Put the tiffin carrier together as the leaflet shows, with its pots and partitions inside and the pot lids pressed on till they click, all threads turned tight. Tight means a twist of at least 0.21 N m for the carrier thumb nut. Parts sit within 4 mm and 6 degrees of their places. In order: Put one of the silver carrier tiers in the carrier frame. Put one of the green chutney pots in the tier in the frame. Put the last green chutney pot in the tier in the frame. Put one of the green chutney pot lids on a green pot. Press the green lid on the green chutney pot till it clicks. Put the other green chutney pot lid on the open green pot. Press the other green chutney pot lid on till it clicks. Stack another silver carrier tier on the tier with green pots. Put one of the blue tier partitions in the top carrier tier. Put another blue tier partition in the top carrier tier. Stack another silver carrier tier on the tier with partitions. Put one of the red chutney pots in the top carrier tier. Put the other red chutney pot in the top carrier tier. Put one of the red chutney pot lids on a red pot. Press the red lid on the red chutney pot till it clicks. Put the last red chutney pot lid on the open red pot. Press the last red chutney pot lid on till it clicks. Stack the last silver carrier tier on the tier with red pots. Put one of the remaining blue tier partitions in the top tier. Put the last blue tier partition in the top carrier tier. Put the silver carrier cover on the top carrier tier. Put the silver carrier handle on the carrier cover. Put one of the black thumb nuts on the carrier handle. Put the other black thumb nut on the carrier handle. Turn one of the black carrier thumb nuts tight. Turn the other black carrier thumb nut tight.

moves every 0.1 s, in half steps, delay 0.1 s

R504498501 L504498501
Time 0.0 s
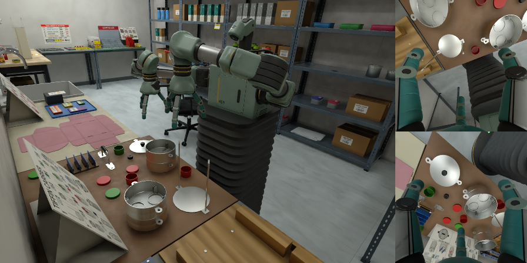C526 R446602518500600500572500431142t500418647i571541647m429541647e422565581 L488579444500600500427500569142t500582647i571459647m429459647e551531415

R507502493500482500500 L527498499500492500500
R513510482500456500500 L559496498500478500500
R518516469500430500500 L594496495500464500500
R523520463500418500500 L619496493500456500500
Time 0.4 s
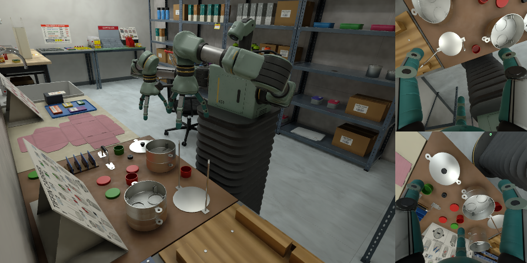C526 R447604516501600500584500445142t500418647i571541647m429541647e422565578 L495578444500600500421500562142t500582647i571459647m429459647e556532412

R523522461500412502500 L630498491500452500500
R523522461500412502500 L633496493500450500500
R521522463500412500500 L631496495500450500500
R521522463500412500500 L631496495500450500500
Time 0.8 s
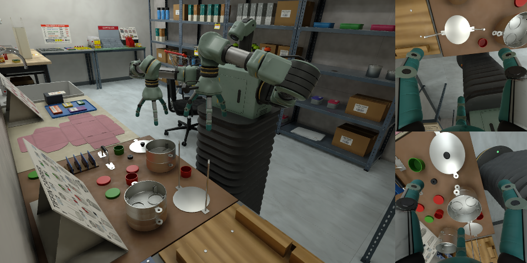C526 R451608510500600500600500492142t500418647i571541647m429541647e421565571 L515578443499600500408500538142t500582647i571459647m429459647e573534405

R519522463498412500500 L631496495500450498500
R521522463498412500500 L631496493500450498500
R521522463498412500500 L631496495502450498500
R521522463500412500500 L631496495500452500500
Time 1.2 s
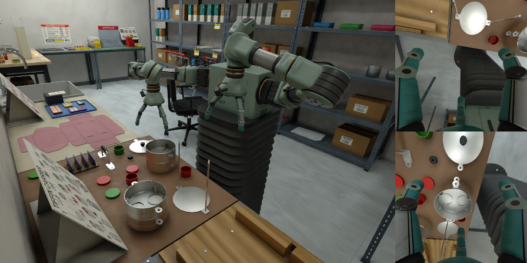C526 R453612504500600500591500541142t500418647i571541647m429541647e421564565 L536578441499600500401499511142t500582647i571459647m429459647e592537402

R521522463500412502500 L627498494500452500500
R521522463500412502500 L621498495500454498500
R520522465500412500500 L592498498502464498500
R519522465500412500500 L555496500
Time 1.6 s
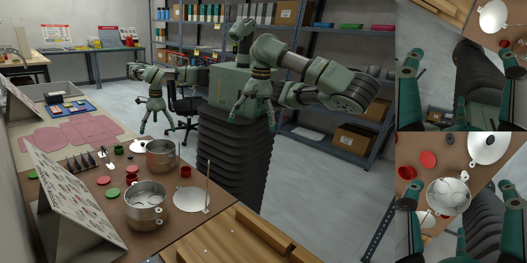C526 R457616497500600500561500579142t500418647i571541647m429541647e421564557 L556578440499600500401499485142t500582647i571459647m429459647e611541403

R519522465500412500500 L522498502500492498500
R517522464498412500500
R517522464498412500500
R519522465498414500500
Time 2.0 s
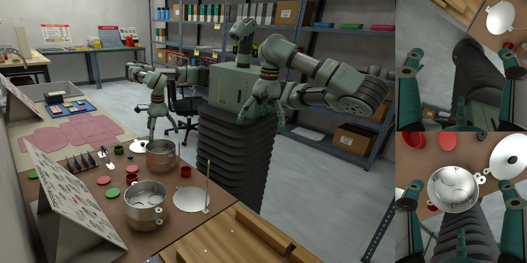C526 R459620491500600500515500599142t500418647i571541647m429541647e422563550 L559578440500600500402500481142t500582647i571459647m429459647e614541404

R517518473500430500500
R513510484500456500500
hold
hold
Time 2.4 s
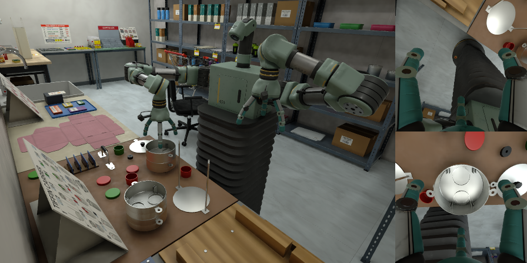C526 R462623487500600501484499599142t500418647i571541647m429541647e423562545 L559578440500600500402500481142t500582647i571459647m429459647e614541404

R500498502 L499496504
hold
hold
hold
R501496504 L501496504
